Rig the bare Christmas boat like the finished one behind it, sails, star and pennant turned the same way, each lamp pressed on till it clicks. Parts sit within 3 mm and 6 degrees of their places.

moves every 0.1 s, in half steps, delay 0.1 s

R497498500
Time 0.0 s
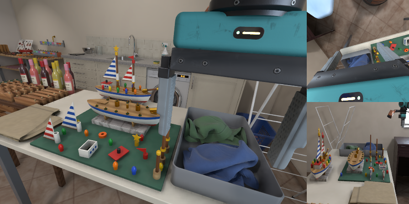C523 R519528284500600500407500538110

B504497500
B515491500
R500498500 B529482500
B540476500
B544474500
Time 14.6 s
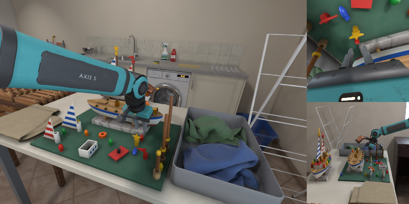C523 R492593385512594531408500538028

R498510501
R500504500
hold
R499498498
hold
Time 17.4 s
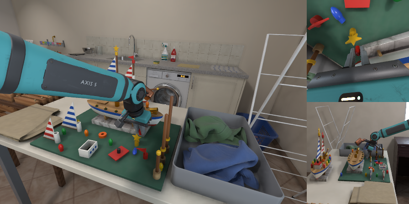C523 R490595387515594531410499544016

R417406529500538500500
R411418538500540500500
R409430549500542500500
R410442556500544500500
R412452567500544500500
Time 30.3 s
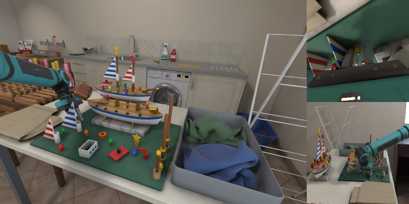C523 R409604412543586473554500584028

R502502496
hold
hold
R502498499501500502472
hold
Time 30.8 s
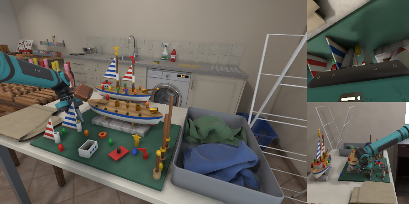C523 R410605411543586473554500584028

hold
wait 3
R500482497
R502462499
R508428501500498500500
R518404507500496500500
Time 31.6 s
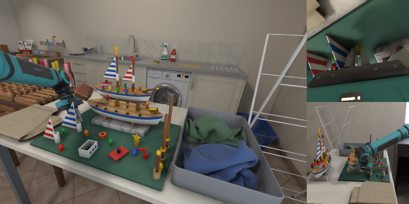C523 R410603412542587473554500584016

R533388515500492500500
R545388524500492500500
R561394532500492500500
R576406539499490498500
R588420545500490497500
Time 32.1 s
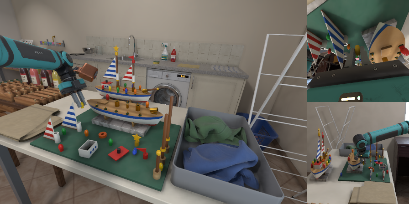C523 R417580416543587475549500587016

R597436551500490497500
R603454556502490499500
R610474558500490500500
R610498558502490499500
R605520555502492499500
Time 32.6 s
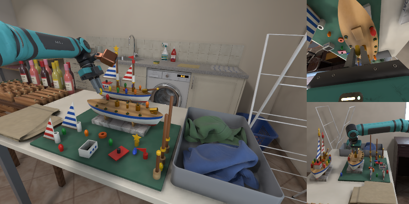C523 R439566428545587479542500591016

R581538542502494499500
R555546527
R525540511
R508526501
hold
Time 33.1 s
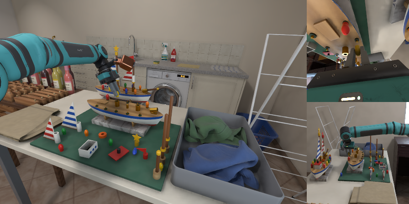C523 R456574438546587481539500592016

R500502497
hold
hold
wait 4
R502500499
R500504500
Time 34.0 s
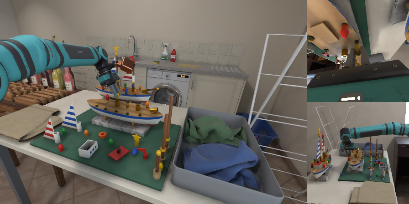C523 R456576438546587481539500592016

R500508500
R500510497
R502512496
R502514496
hold
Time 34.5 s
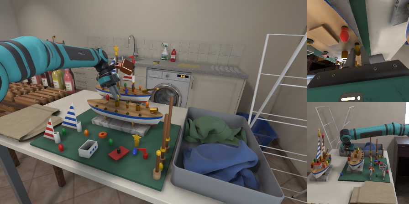C523 R456579438546587481538500592016

R500502497
hold
hold
R500498497500500500512
hold
hold
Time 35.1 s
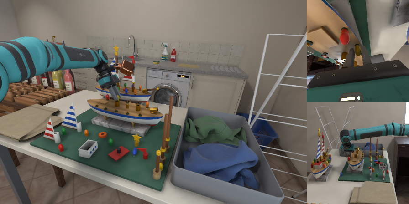C523 R456580438546587481538500592028

hold
R502494499
hold
hold
hold
R498482497
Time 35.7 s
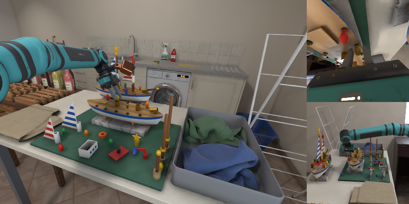C523 R456579438546587481538500592028

R493466500
R480444507501500502500
R464438519502500506500
R437454536505500511500
R415482553507500517500
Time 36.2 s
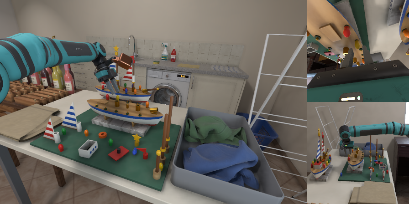C523 R451570440544588482538500592028

R401518561509500523500
R402546562510500527500
R410570556511500529500
R419584552512500526500
R434590541511500525500
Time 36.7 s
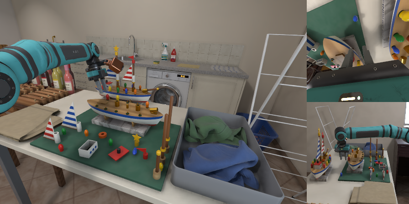C523 R429578454527595488538500592028

R448588531509500518500
R472570516507500512500
R488548507505500506500
R499526498
R500512497
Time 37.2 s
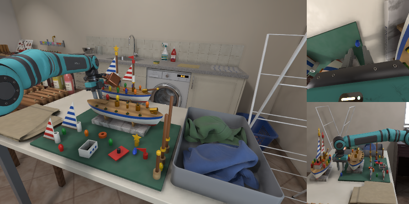C523 R420595460517598493538500592028

R500504497
hold
hold
hold
R503512498
R505528496
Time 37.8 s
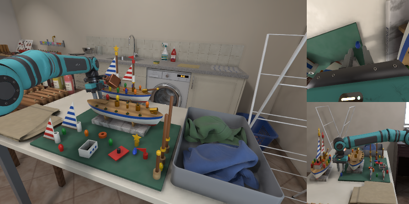C523 R420597460516598494538500592028

R505538496
R505534496
R503524498
R503514498
R502506496
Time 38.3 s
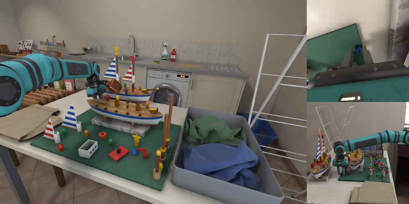C523 R421605460516598494538500592028

R500502497
R500500497
hold
R500498497501500502472
hold
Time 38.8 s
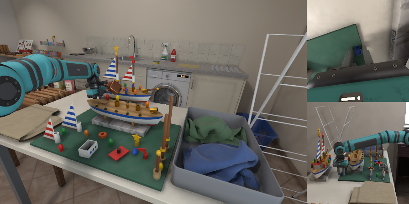C523 R421606460516598494538500592028

hold
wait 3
R504484499
R511472502
R536456506
R564446510
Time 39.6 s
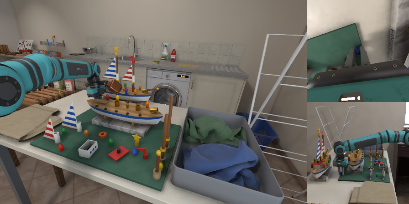C523 R422604460516599494538499592016

R591440505
R605440498
R608442485
R610444474499500498500
R608444465
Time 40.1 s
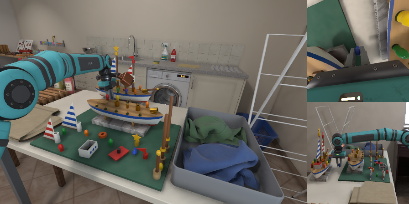C523 R441591461515599494538500592016

R605446458
R603448447
R598452438
R593454427
R586458422
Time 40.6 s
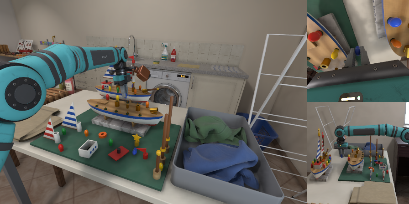C523 R465580451516599493538500592016

R578464413
R565474410
R546492421
R527506443
R510516470
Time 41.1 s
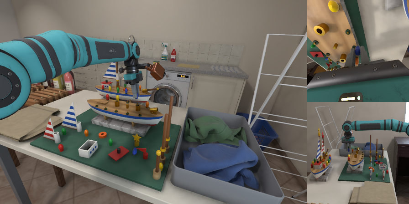C523 R482573432516599494538500592016

R503516488
hold
hold
hold
hold
R499498498
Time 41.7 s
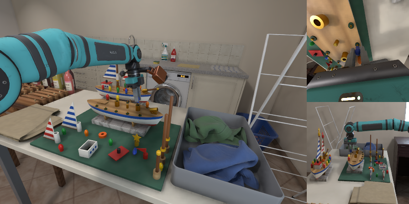C523 R484577428516598493538500592016

hold
R497498500
R497498500
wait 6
R499500498
R499502498
R499506498
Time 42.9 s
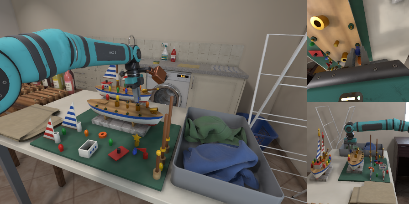C523 R483577429516598493538500592016

R500508497
R500512497
R500514497
R499512498
hold
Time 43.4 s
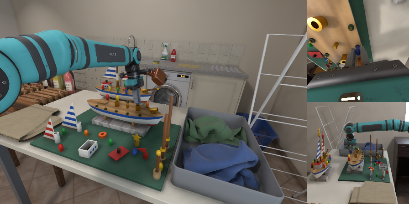C523 R483580429516598493538500592016

R499504498
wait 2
R499510498
R499516498
R499520498
R499524498
hold
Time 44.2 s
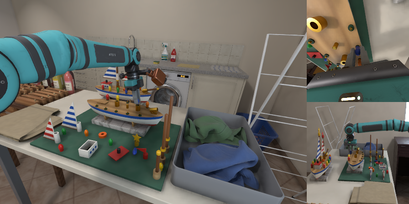C523 R483580428517598494538499592016

R500522497
hold
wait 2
R500522497
R500524497
hold
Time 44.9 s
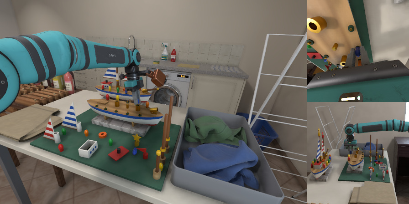C523 R483581428517598494538499592016

hold
hold
R500508497
R500500497498500501512
R500498497
hold
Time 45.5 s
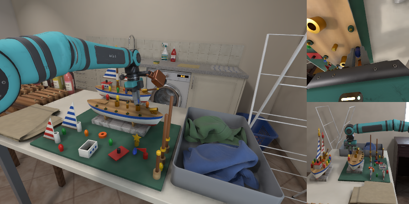C523 R483582428516598493538500592024

hold
R499494498
hold
hold
hold
hold
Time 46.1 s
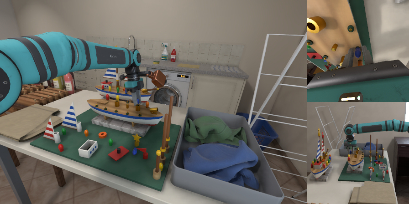C523 R483581428516598493538500592028

hold
R499478498
R496462498501500502500
R496452498504500509500
R496460498507500517500
R502472499509500523500
R502482499511500525500
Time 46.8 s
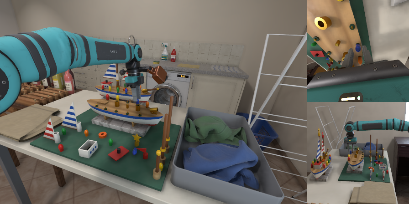C523 R483575429511599495538500592028

R502490499507500517500
hold
hold
R496496498
R497496500500500500472
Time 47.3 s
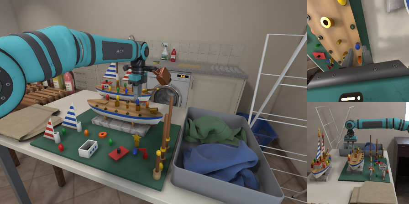C523 R483573429500600500538500592028

R499496498
hold
hold
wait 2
R499502498
R499508498
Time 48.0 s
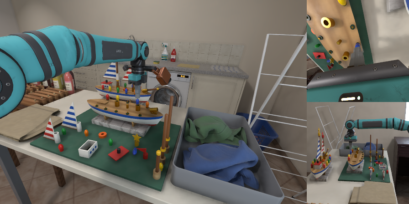C523 R483572429500600500538500592000

R499514498
R499518498
R499522498
R499528498
R500530500
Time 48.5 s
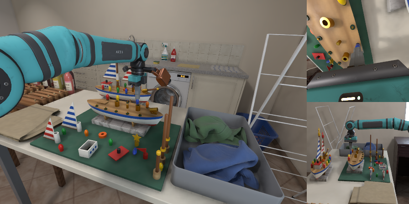C523 R483574428500600500538499592000

R499530498
hold
hold
R499514498
R498496497
R489472488
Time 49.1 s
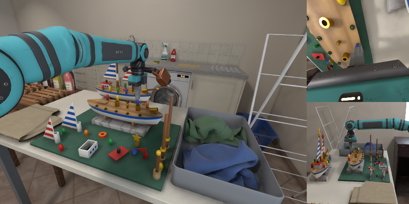C523 R483574429500600500538499592000

R477446475
R453432450
R434440430500500500540
R418468416500500500540
R414490409500500500540
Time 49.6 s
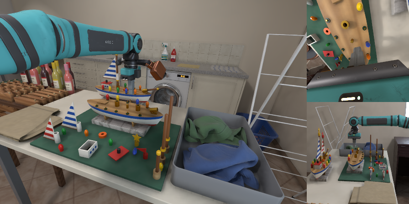C523 R474564419500600500538500592010

R415516411500500500526
R417534414
R425556421
R431572429
R443590440
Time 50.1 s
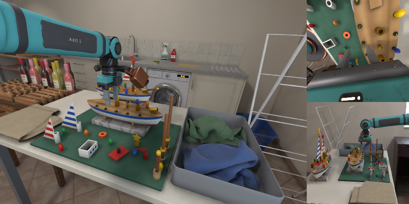C523 R455571400501600500538500592047

R453600453
R468604466
R481598477
R491576487
R495550494
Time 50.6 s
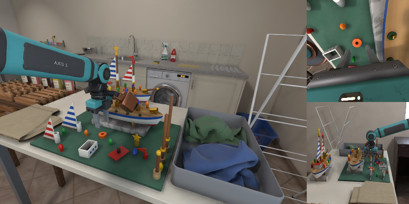C523 R447594391500600500538500592047

R498526497
R499514498
hold
hold
hold
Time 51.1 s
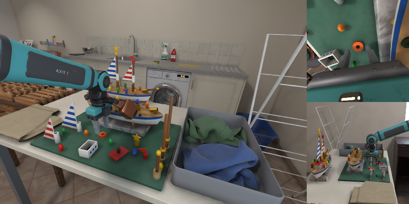C523 R446600391500600500538500592047

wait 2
R502510499
R502524499
R502532499
R499528498
R499520498
R499512498
